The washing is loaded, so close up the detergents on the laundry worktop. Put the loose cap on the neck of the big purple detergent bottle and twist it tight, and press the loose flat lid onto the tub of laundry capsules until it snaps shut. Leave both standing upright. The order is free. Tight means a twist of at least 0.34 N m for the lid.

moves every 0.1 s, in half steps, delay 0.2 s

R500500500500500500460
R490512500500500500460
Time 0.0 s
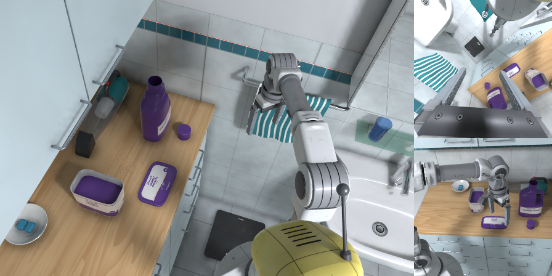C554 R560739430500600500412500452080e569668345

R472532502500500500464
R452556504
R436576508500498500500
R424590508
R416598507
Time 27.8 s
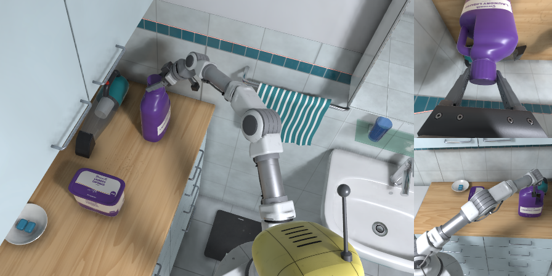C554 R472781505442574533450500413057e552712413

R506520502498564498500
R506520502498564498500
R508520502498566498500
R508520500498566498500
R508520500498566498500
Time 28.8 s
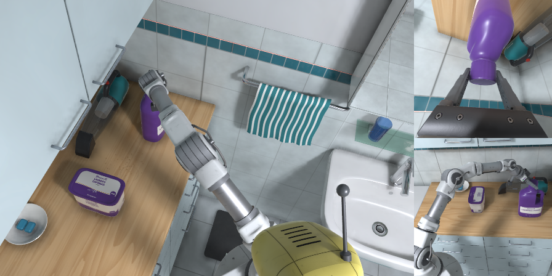C554 R475781507509574567401500513057e507720389

R502510496498518500500
R500504496498508500514
R500502496
hold
hold
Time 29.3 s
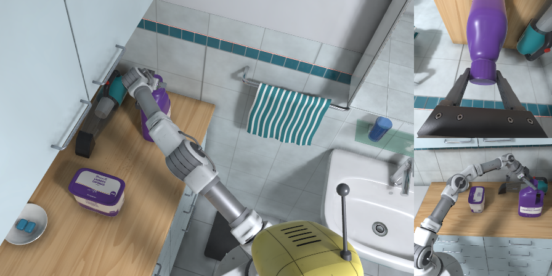C554 R476782506520574564405500530071e505728391

R500500500500496500500
R498500502500480500500
R496500502500462500500
R496500502500444500500
R494502500498430500500
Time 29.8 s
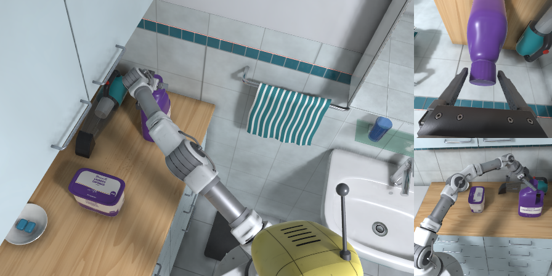C554 R475782507512574566401500517071e506722389

R494502498498424500500
R492500498500422502500
R490498496500424502500
R492498496500424500500
R492498496500422500500
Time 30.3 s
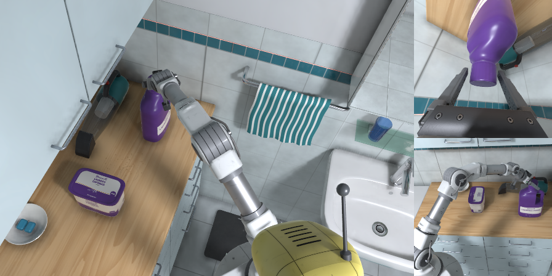C554 R474782506473575561408500460071e530704398

R492498496500420500500
R496496498500420502500
R496498496498422502500
R500502496498432502500
R500504496500446502460
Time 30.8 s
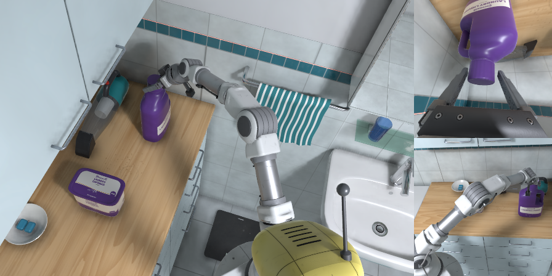C554 R472781505439575527460500408071e553717416

R500504496500468500460
R500502498500488500460
R500500500500498500460
R500500500500500500490
R500500500500500500490
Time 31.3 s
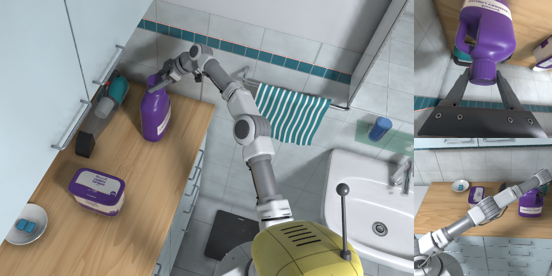C554 R472782504434574510485500401056e551731421

R500500500500500500490
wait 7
R502500500
hold
hold
R502508502500512500500
R502514502500526500500
R502516504500544500500
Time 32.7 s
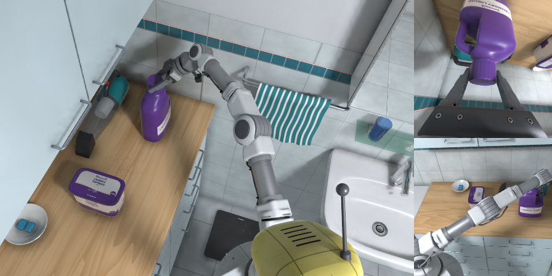C554 R472782504434574512482500402056e552729420

R502516506500560500500
R504518506500570500500
R506518504498570498500
R506520502498570498500
R508520502498572498500
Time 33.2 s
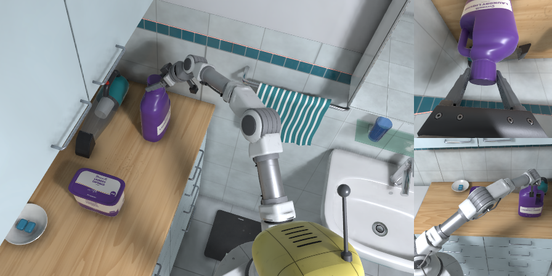C554 R472782506446574540441500419056e549709410

R510520502498574500500
R510520500498574500500
R510520500498572498500
R510520500498574498500
R510518498498574498500
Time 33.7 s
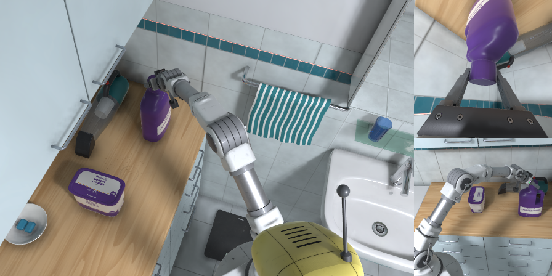C554 R474782507482574565403500474056e520707392

R508518498498572500500
R506518496498558500500
R504516496498538500500
R504510496498520500500
R502504496498508500514
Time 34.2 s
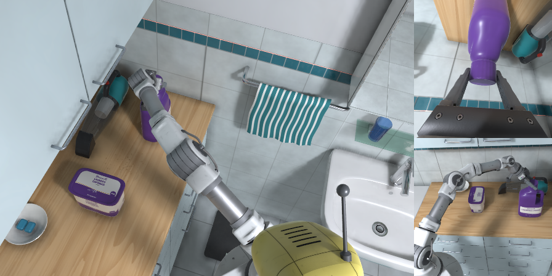C554 R476782507516574565403500524056e505726390

R500502496
hold
hold
R498500500500498500500
R498500502500482500500
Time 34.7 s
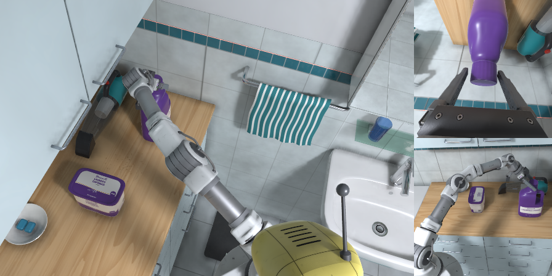C554 R476782506520574564404500529070e505727391

R496500502500464500500
R496500500500444500500
R494502500500430500500
R494502500500424500500
R492502498500424500500
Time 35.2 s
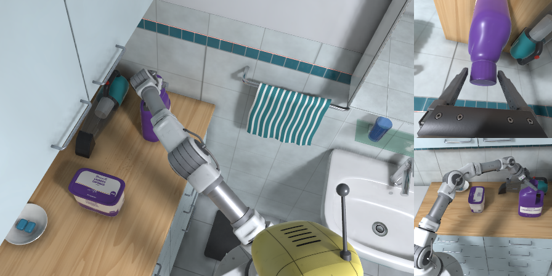C554 R475782507500575567400500500070e511713389

R490500496500424500500
R492498496500422500500
R492496498498422502500
R494496498498422502500
R494496496500422502500
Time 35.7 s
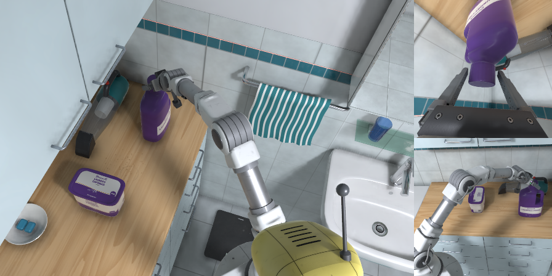C554 R473783506459575552422501437070e542706405

R498500496500422502500
R500502496498434502500
R502504496498448500460
R500502496500472500460
R500502498500490500460
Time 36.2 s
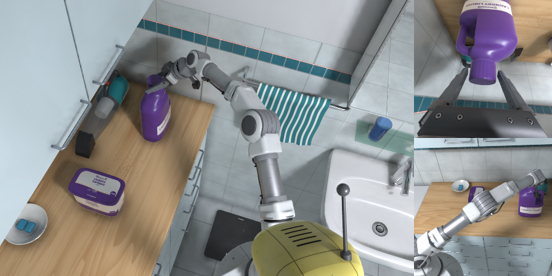C554 R472782505435574517474500403070e553726420

R500500500500498500460
R500500500500500500490
R500500500500500500490
R500500500500500500490
hold
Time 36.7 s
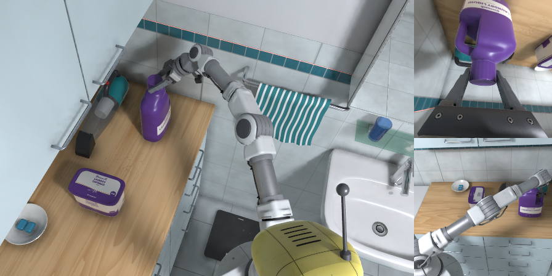C554 R472782504434574512482500402056e552729420

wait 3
R500508500
R500520500
R500530500500508500500
R500532502500522500500
R500534502500534500500
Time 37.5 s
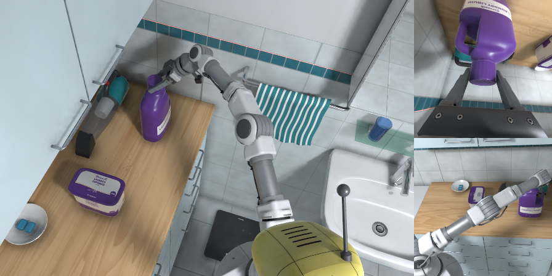C554 R472782504434574513481500402056e552728420

R502534502498536498500
R502534502498536498500
R502534502498538498500
R502534502498538498500
R504536502498538498500
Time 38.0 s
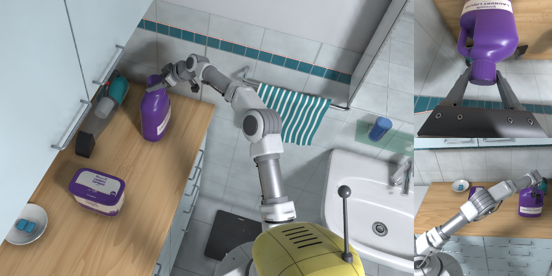C554 R472782505441573534451500413056e553714414

R504536502496536498500
R504536502496538498500
R504536500496538498500
R504536500496538498500
R506536500496538498500
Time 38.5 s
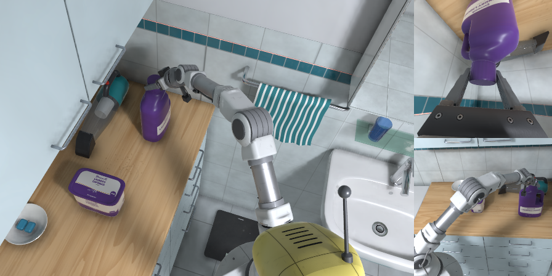C554 R473782506457573553423500436056e543706405

R506536500496538498500
R506538500496538498500
R506538500496538498500
R506538498496538498500
R506536498496538500500
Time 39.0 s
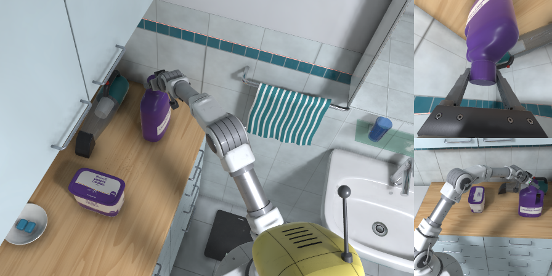C554 R474782507476573564406500465056e525706395

R506536498494538500500
R506536498494540500500
R506536498496540500500
R506536496496542500500
R506536496494542500500
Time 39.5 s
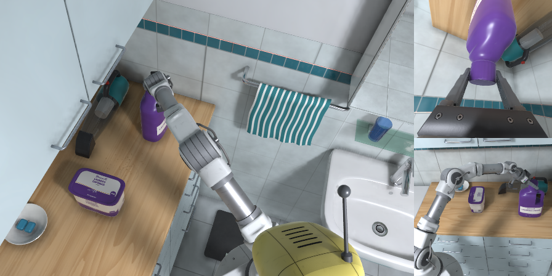C554 R475782507497573568400500496056e510714388

R504536496494542500500
R498504502500494500500
R496504504
hold
hold
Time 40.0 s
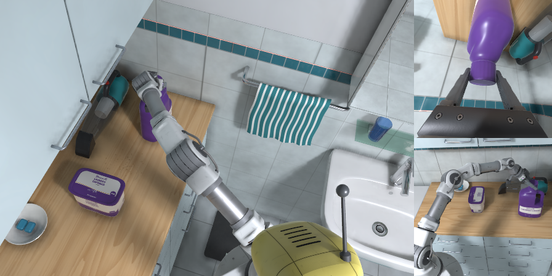C554 R475782507502573568400500503056e507717387

hold
R500500502
hold
hold
hold
R500500500
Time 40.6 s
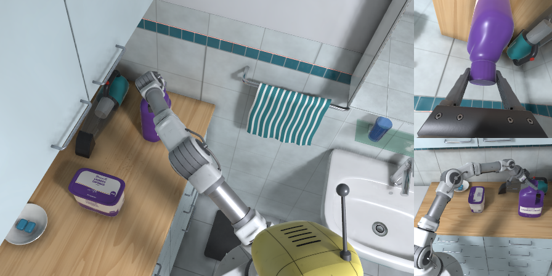C554 R475782507502573568400500503056e507717387

hold
hold
hold
R500500500500500500524
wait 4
R500490490
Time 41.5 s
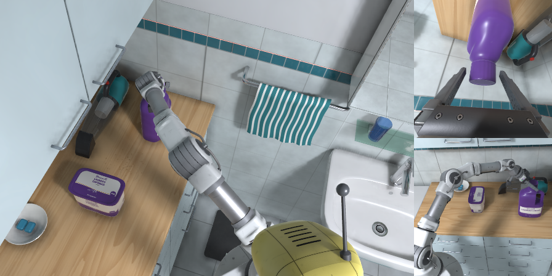C554 R475782507502573568400500503080e507717387

R498472476
R504452456
R516438440
R534444440
R554462450
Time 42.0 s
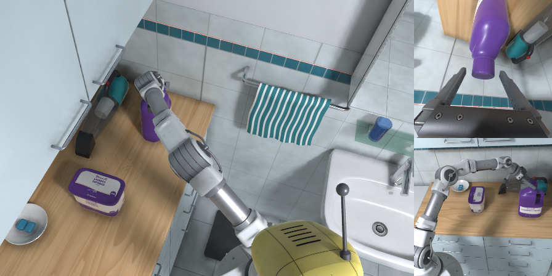C554 R476773499502573568400500503080e508707378

R556482466
R546488476
R526494486
hold
hold
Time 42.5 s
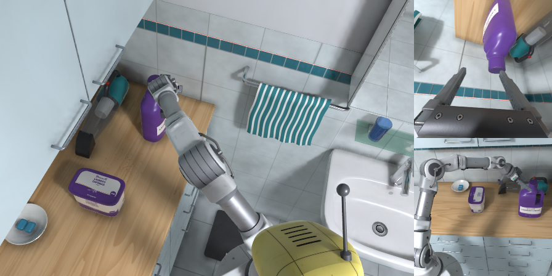C554 R488767490502573568400500503080e514695369

hold
hold
R500500500
hold
hold
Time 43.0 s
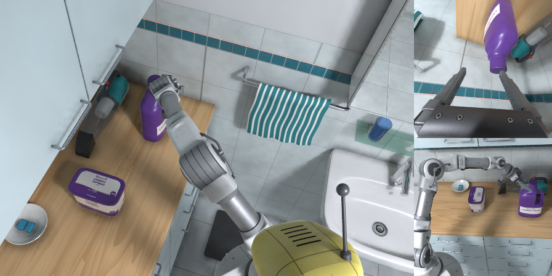C554 R488767490502573568400500503080e514696369

hold
hold
hold
hold
hold
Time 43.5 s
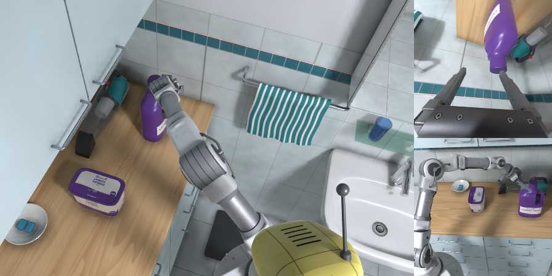C554 R488767490502573568400500503080e514695369

done
